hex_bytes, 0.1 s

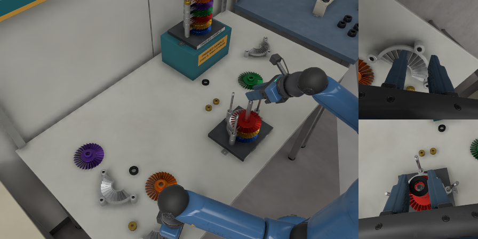R 244 764 718, -52 71 48, 68 0 73, 32. L -18 918 306, 0 100 0, -35 0 -94, 35. Base. Camera 1004, -1 78 62, 100 1 0

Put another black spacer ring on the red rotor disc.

7D97F8834800800800FF180580A8668028037D9A01800800800
